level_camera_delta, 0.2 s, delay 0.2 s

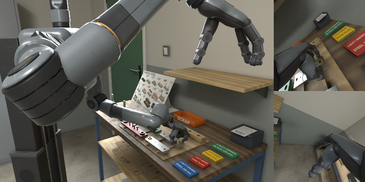R 198 62 483, 0 100 0, 100 0 -9, 96, tips 17 -13 122, 29 106 123, 6 107 125, -18 107 121. L 203 555 977, 3 100 2, -86 3 -51, 17, tips 17 -23 107, 26 -70 109, 6 -44 75, -13 -40 67. Base. Camera 590, -1 27 96, 100 3 0

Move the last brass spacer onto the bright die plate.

R500500500 L500504500500500500491t500495500i499509500m500500500r500500500 B500500500
